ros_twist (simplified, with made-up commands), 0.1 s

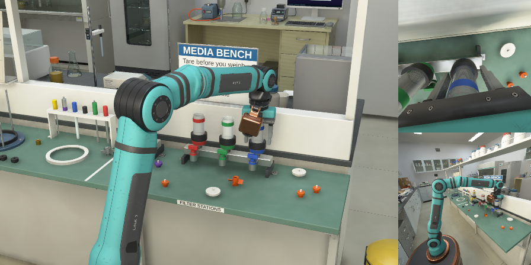R 747 -237 121, 0 0 -100, 9 -100 0, 70. Camera -781 -561 796, 87 31 -38, 33 -94 -1

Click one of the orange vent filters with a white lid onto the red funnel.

twist: {linear: {x: 0.001, y: -0.001, z: 0.078}, angular: {x: 0.00, y: 0.00, z: 0.00}}
gripper: {position: 0.070}
